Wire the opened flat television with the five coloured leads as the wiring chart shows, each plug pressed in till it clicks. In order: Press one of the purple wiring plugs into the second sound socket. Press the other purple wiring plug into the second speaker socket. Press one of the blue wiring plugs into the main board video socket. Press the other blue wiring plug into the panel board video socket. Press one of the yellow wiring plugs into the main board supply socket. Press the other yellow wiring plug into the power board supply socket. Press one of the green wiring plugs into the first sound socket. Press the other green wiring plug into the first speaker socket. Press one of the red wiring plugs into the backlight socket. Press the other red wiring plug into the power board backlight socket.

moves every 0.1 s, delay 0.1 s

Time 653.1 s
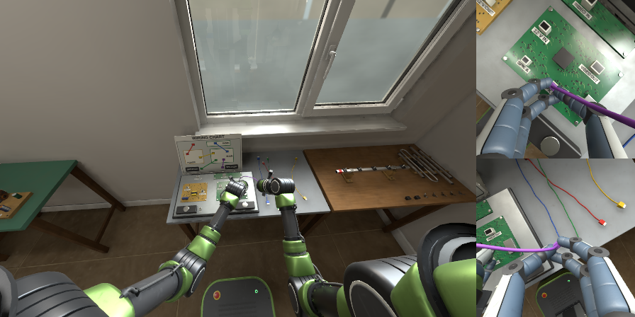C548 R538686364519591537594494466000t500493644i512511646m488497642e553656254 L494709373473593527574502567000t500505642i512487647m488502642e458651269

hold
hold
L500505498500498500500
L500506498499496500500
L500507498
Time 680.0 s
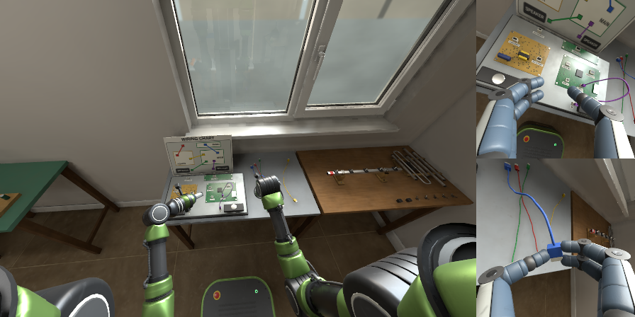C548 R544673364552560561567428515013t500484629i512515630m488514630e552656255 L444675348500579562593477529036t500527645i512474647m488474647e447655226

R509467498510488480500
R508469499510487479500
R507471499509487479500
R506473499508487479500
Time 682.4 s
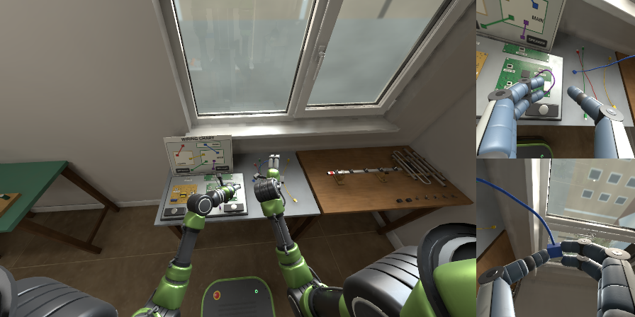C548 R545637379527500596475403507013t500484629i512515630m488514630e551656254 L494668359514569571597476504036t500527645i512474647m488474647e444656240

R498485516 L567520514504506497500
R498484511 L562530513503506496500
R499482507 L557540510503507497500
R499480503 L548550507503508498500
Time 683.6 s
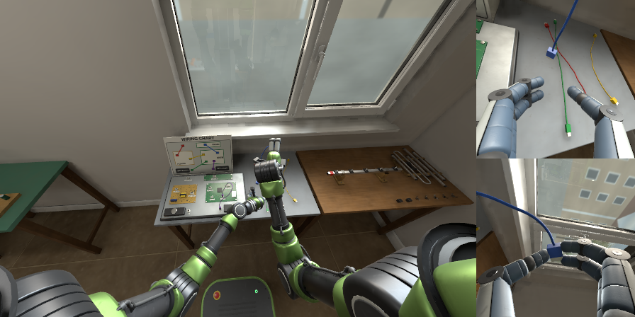C548 R544620385527500596475403507013t500484629i512515630m488514630e547654267 L529703366526563574596474489036t500527645i512474647m488474647e453655255

L499501499
hold
hold
hold
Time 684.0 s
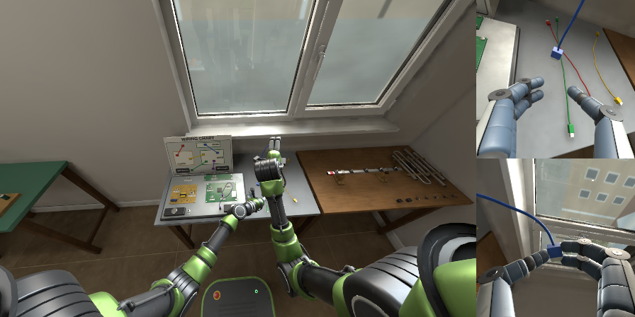C548 R544619385527500596475403507013t500484629i512515630m488514630e547654268 L529705366525563574596474490036t500527645i512474647m488474647e453655255

hold
hold
hold
hold
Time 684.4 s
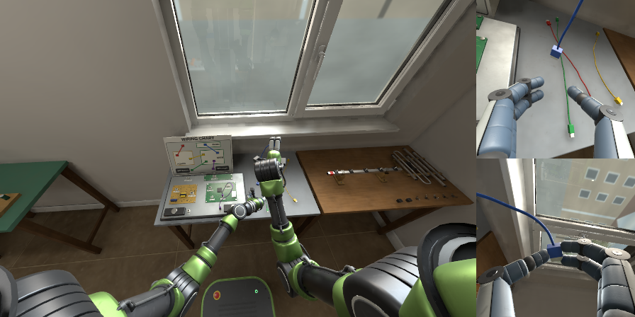C548 R544619385527500596475403507013t500484629i512515630m488514630e547654268 L528705366525563574596474490036t500527645i512474647m488474647e453655255

hold
hold
hold
hold
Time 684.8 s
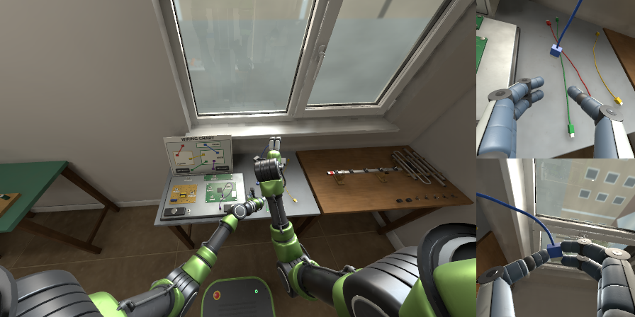C548 R544619385527500596475403507013t500484629i512515630m488514630e547654268 L528705366525563574596474490036t500527645i512474647m488474647e453655255

hold
hold
hold
L502497504496500501500
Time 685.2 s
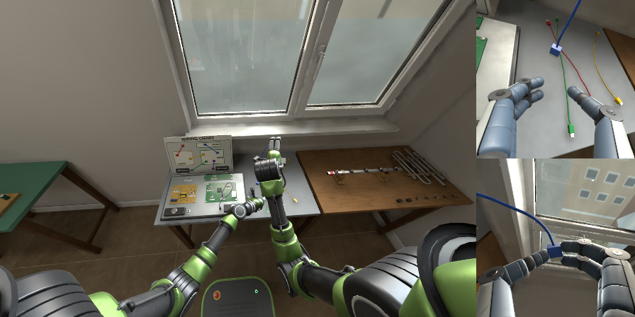C548 R544619385527500596475403507013t500484629i512515630m488514630e547654268 L528705366525563574596474490036t500527645i512474647m488474647e453655255

L504496508492500502500
L504495516486499504500
L502496521482497506500
L500494527479495508500
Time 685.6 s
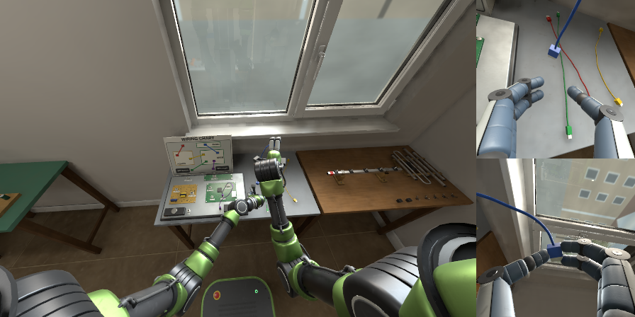C548 R544619385527500596475403507013t500484629i512515630m488514630e547654268 L530704369523570568597476492036t500527645i512474647m488474647e455654258

L499492531478493509500
L500489534477494509500
Rm500495498 L502488534477495508500
L502492528479497507500
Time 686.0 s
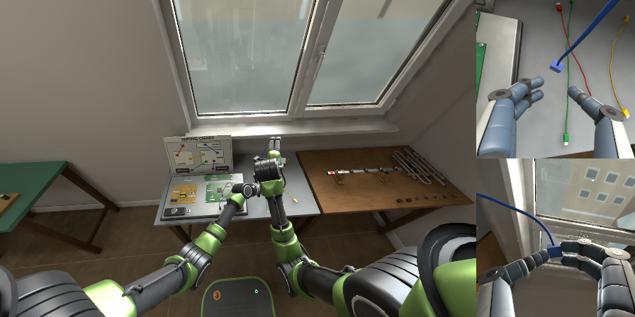C548 R544619385527500596475403507013t500484629i512515630m488514630e547654268 L529703378513585551599484503036t500527645i512474647m488474647e462649272

L501497520482498507500
L499502512485500506500
R499498498 L498502507489501505500
L498502503493501503500
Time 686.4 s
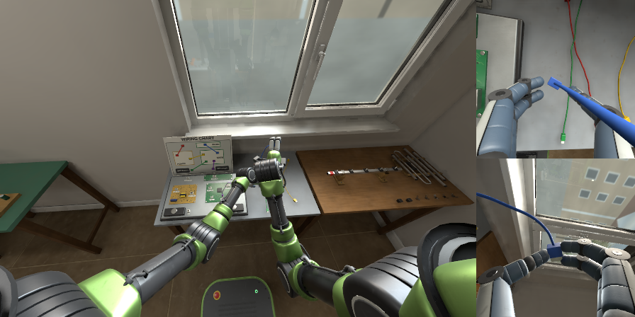C548 R544619385527500596475403507013t500484629i512515630m488514630e546654267 L530702384506594533599492507036t500527645i512474647m488474647e469639287

hold
hold
hold
hold
L499498499500502499500t500496500i500505500m500504500
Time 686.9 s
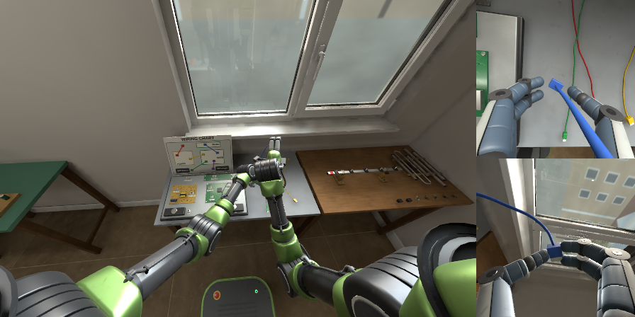C548 R543618385527500596475403507013t500484629i512515630m488514630e546654268 L529703385504596529600494507036t500527645i512474647m488474647e471635292

L499498499501504499500t500496499i500504499m500504499
Lt500486496i500511497m500511497
Lt500497499i500503499m500502499
Lt500490497i500509498m500508498
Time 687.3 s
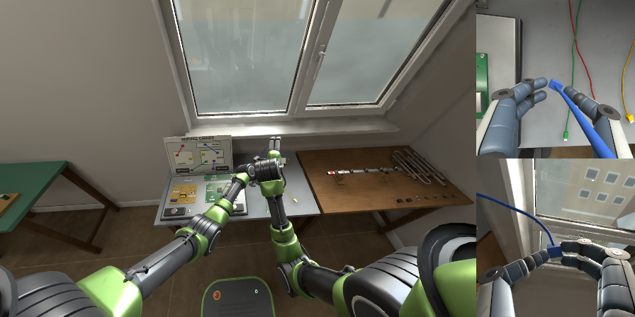C548 R543619385527500596475403507013t500484629i512515630m488514630e546654267 L529703385506595530600493503019t500518643i512482645m488482645e470636292

L499499499t500505503i500497502m500497502
hold
hold
Lt500502500
